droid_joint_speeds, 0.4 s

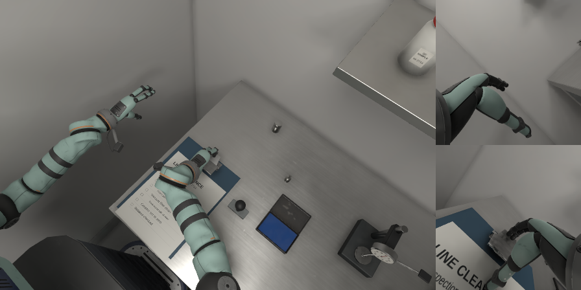R joints 58 13 -75 72 29 -79 109, 543 26 923, 24 0 -97, 97 0 24, 81, tips 8 -20 99, 17 76 105, 3 75 104. L joints 5 13 -1 103 9 -29 19, 540 273 1007, 71 -1 -71, -71 0 -71, 81, tips 13 10 103, 18 -89 104, 3 -90 105. Torso joints 380. Camera 297 -189 1767, 34 24 -91, 65 -76 5

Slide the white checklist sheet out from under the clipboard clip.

[-0.12, 0.06, -0.12, 0.29, -0.55, -0.27, 0.44, 0.00, 0.001, 0.001, 0.001, 0.000, 0.000, 0.000, 0.000, 0.000, 0.000, -0.01, 0.00, 0.00, 0.02, 0.00, -0.01, 0.00, 0.00, 0.000, 0.000, 0.000, 0.000, 0.000, 0.000, 0.000, 0.000, 0.000, -0.001]
